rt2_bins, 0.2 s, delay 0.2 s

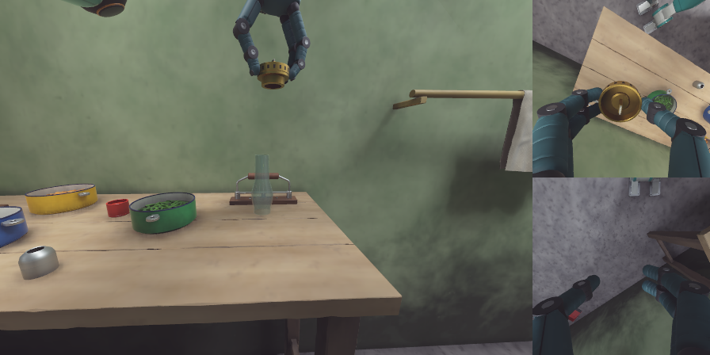R 455 -220 946, -1 0 -100, 0 100 0, 56, tips 0 -37 145, 12 36 146, -12 36 146. L 460 219 1084, 0 1 -100, -86 51 1, 47, tips 0 32 145, 12 -32 147, -12 -32 147. Base. Camera 175 50 965, 83 52 -20, 54 -84 0

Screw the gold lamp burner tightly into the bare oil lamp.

0 128 128 128 128 128 128 141 128 128 128 128 128 128 128 128 128 128 128 128 128 128 128 190 128 128 128 128 128 128 128 128 128 128 134 131
